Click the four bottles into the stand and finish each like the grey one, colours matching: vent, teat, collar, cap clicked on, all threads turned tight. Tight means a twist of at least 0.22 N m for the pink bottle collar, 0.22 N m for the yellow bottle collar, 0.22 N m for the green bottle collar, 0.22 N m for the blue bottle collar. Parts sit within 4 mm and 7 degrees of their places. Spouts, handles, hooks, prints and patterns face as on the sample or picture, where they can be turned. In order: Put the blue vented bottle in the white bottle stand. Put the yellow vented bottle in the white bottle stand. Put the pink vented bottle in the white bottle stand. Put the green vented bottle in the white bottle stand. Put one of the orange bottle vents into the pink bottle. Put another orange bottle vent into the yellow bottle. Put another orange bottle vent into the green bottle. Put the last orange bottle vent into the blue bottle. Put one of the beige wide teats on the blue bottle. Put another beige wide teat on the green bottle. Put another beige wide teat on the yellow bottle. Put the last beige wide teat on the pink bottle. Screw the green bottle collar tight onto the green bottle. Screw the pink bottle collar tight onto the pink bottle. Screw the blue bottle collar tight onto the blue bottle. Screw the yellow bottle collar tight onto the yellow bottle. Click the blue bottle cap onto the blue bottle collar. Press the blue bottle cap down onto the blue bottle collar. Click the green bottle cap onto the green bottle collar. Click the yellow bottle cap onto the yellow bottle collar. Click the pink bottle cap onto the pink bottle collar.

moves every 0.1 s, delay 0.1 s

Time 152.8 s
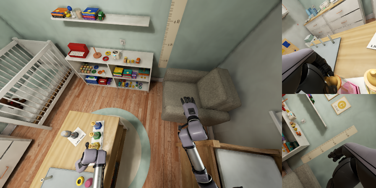C561 R577660313530582549481455587096t515488623i526605624m505606625r484606622l460602603e581649191 L396717228499600500585501553019t515473624i522438625m505439625r488458556l472460551e447651167

hold
Lt501492498i500504499m500505498
Lt500497500i500501500m500502500
L500501500t500501500i500499500m500499500
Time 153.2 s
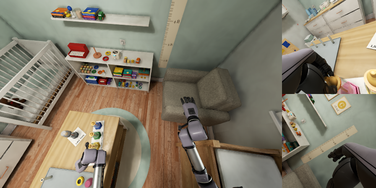C561 R577660313530582549481455587096t515488623i526605624m505606625r484606622l460602603e581649191 L396717228499600500585501553020t515473624i522437625m505439626r488458556l472460551e447651167

hold
Li500499500m500499500
Lt500501500i500499500m500499500
Lt500503500i500497500m500496500
Lt500507500i501492500m500490500r500501503l500501502
Lt500509500i501489500m500488500r500501505l500501504
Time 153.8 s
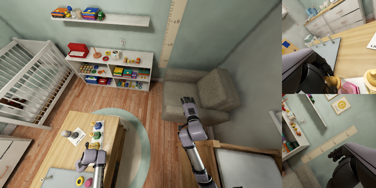C561 R577660313530582549481455587096t515488623i526605624m505606625r484606622l460602603e581649191 L396717228499600500585501553026t515476624i522434625m505435626r488458556l472460551e447651167

Lt500510500i501488500m500488500r500502506l500501505
Lt500511500i501489500m500489500r500501505l500501505
Lt500511500i501489500m500489500r500501505l500501504
Lt500509500i501491500m500491500l500501503
